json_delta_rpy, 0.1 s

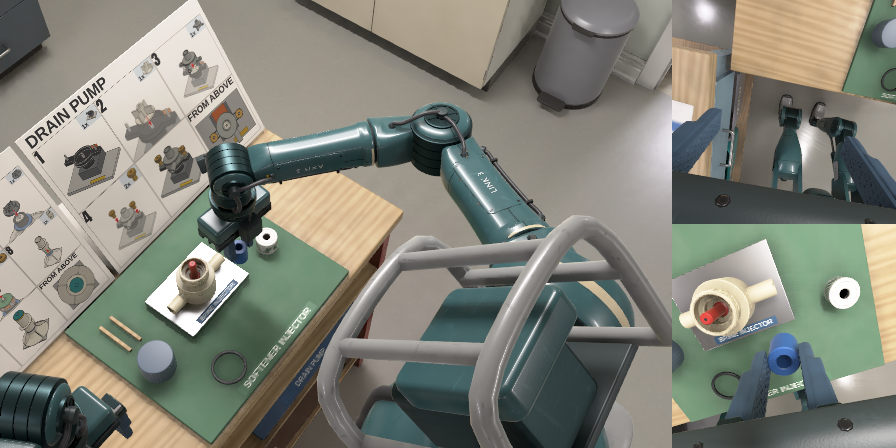R 515 -180 140, 0 0 -100, -10 -99 0, 27. L 383 228 322, -1 0 -100, 0 -100 0, 110. Base. Camera 59 265 1208, 28 -46 -84, -80 -59 5

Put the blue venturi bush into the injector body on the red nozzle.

{"right": {"position": {"x": 12.8, "y": 14.8, "z": 4.6}, "grip": 0.20}}
